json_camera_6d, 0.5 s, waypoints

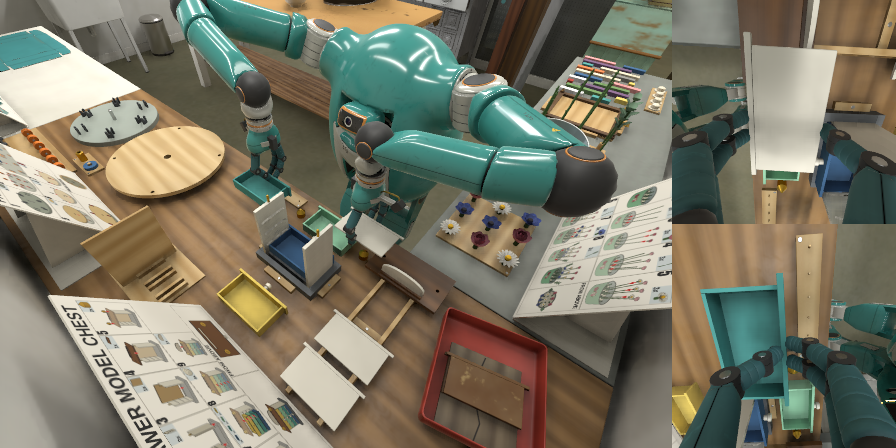R -180 -136 846, -1 65 76, 66 -57 50, 1, tips 0 -9 145, 12 9 147, -12 9 146. L 67 8 735, -1 66 75, -65 57 -51, 74, tips 0 47 145, 12 -44 146, -12 -44 146. Base. Camera 668, 1 -65 -76
{"right": {"position": [-0.180, -0.136, 0.846], "rotation": [-0.754, -0.504, 0.421, 0.657, -0.567, 0.498], "gripper": 0.001, "thumb": [0.000, -0.009, 0.145], "index": [0.012, 0.009, 0.147], "middle": [-0.012, 0.009, 0.146]}, "left": {"position": [0.067, 0.008, 0.735], "rotation": [0.762, 0.492, -0.421, -0.648, 0.569, -0.507], "gripper": 0.074, "thumb": [0.000, 0.047, 0.145], "index": [0.012, -0.044, 0.146], "middle": [-0.012, -0.044, 0.146]}, "base": [0.000, 0.000, 0.000]}

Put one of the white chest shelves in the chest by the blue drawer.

{"right": {"position": [-0.180, -0.137, 0.846], "rotation": [-0.754, -0.504, 0.421, 0.657, -0.566, 0.498], "gripper": 0.000, "thumb": [0.000, 0.005, 0.139], "index": [0.012, -0.003, 0.141], "middle": [-0.012, -0.003, 0.140]}, "left": {"position": [-0.022, -0.022, 0.786], "rotation": [0.784, 0.473, -0.401, -0.620, 0.603, -0.501], "gripper": 0.059, "thumb": [0.000, 0.035, 0.144], "index": [0.012, -0.035, 0.146], "middle": [-0.012, -0.034, 0.146]}, "base": [0.000, 0.000, 0.000]}
